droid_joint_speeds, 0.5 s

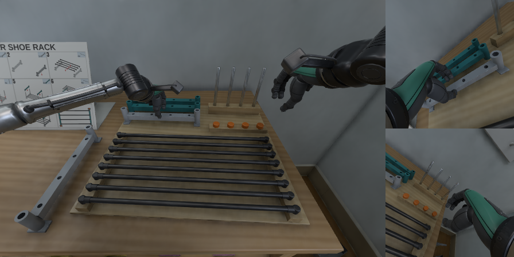R joints 74 64 -42 124 50 -81 50, 563 -231 181, 26 0 -97, 97 0 26, 30, tips 15 24 124, 24 69 125, 7 69 125, -10 40 66, -22 39 60. L joints 98 39 -86 91 46 -62 60, 684 119 64, 17 -1 -98, -98 4 -17, 30, tips 15 -24 124, 23 -69 125, 6 -70 126, -10 -40 66, -22 -39 59. Torso joints 155. Base. Head 0 27. Camera 199 0 401, 75 0 -66, 0 -100 0

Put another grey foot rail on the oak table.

[0.00, 0.00, 0.00, 0.00, 0.00, 0.00, 0.00, 0.69, 0.000, 0.000, 0.000, 0.000, 0.000, 0.000, 0.000, 0.000, 0.000, 0.000, 0.000, 0.000, 0.000, 0.000, 0.000, -0.02, 0.00, -0.08, -0.01, -0.05, 0.07, 0.07, 0.95, 0.000, -0.012, 0.000, 0.000, 0.015, 0.000, 0.000, 0.016, 0.000, 0.000, 0.000, 0.000, 0.000, 0.000, 0.000, -0.001, 0.000, 0.000, 0.000, 0.00, 0.00]
